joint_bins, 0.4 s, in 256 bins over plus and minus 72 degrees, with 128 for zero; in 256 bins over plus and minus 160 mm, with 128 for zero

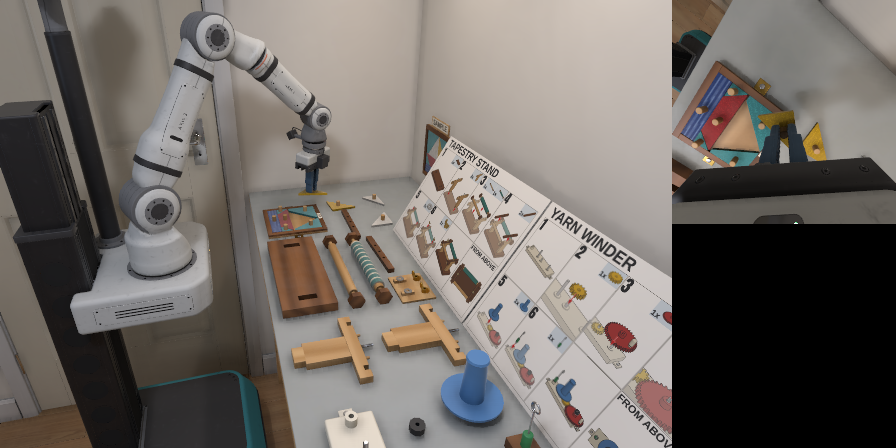R joints -24 24 110 8 48 -112, 490 216 75, -7 7 -99, 75 66 -1, 10. Torso joints 425. Base. Camera 217 -1078 638, 23 86 -46, 96 -27 -1

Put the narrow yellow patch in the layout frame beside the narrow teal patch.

138 119 146 123 124 64 1 128 128 128 128
